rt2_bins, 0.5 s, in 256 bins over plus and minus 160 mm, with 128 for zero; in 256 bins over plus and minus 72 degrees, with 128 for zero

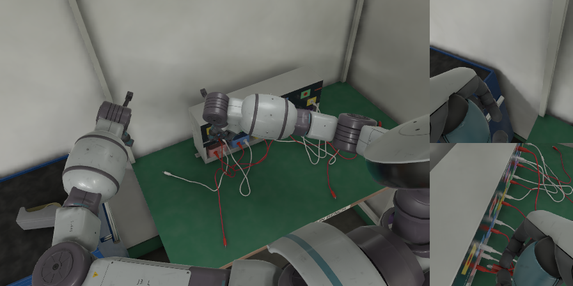R 774 46 180, 30 37 -88, -5 -91 -40, 0, tips 24 46 133, 27 69 136, 9 56 78. L 817 389 298, 13 -31 -94, -64 -75 16, 7, tips 24 -39 133, 26 -78 136, 8 -55 93. Base. Camera -124 405 1190, 64 -25 -73, -43 -90 -8

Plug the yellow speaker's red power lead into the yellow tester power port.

0 150 128 128 129 129 126 254 128 129 127 129 126 127 128 128 129 128 128 128 128 128 128 241 128 128 128 128 128 128 128 128 128 128 128 128
